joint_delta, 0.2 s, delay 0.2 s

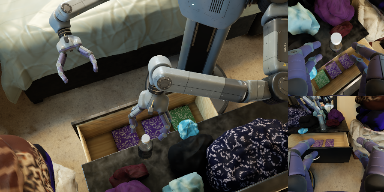R joints -27 31 40 117 105 -72 28, 524 -417 374, 64 70 -33, 73 -68 -3, 124, tips 22 -72 176, 22 70 176, -22 70 176, -22 -70 176. L joints 71 25 -70 98 -138 95 -17, 662 -25 424, 54 9 -83, 17 -99 1, 89, tips 22 54 176, 22 -54 176, -22 -54 176, -22 54 176. Torso joints 644. Camera 1057 123 1548, -42 -18 -89, -41 91 1

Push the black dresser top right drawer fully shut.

R465559377525322583580473t500511500i500482500m500482500r500518500 L533501501555537557538501t500500500i500500500m500500500r500500500
